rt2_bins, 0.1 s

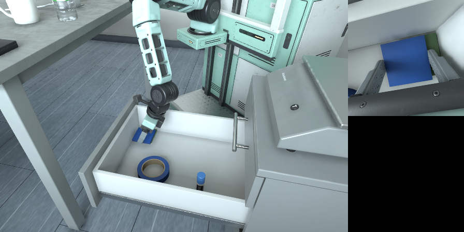R 662 114 33, 29 -29 -91, -70 -71 0, 75. Camera 918 763 656, -41 -67 -61, -85 52 0

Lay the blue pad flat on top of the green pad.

0 128 128 127 128 128 128 46
